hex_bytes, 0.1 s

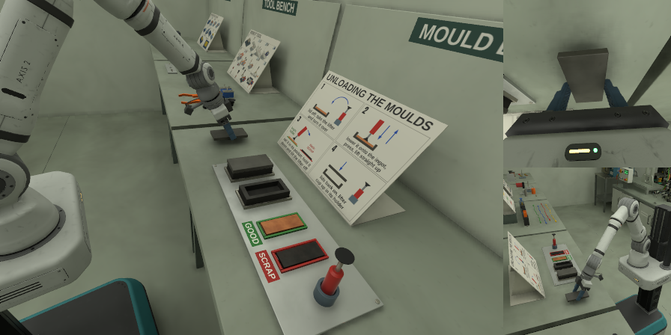R -42 418 804, 42 89 16, -36 0 93, 59. Base. Camera 452, 5 58 82, 100 -9 0

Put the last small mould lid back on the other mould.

7C46ED7808008008008CE800800800
